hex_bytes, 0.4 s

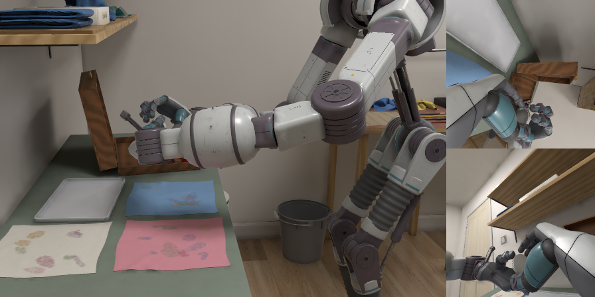R -185 353 1423, -22 26 -94, -67 -74 -4, 55, tips 22 20 153, 30 95 155, 6 96 155. L -199 361 1402, 23 -25 94, 55 -76 -34, 40, tips 22 -24 154, 30 -84 155, 6 -84 155. Base. Camera 553, 0 29 96, 100 0 0

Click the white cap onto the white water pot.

800800800800800800A828028238007FF7BC8008017AE800800800800800800800C92800800800800800800800800800800800800
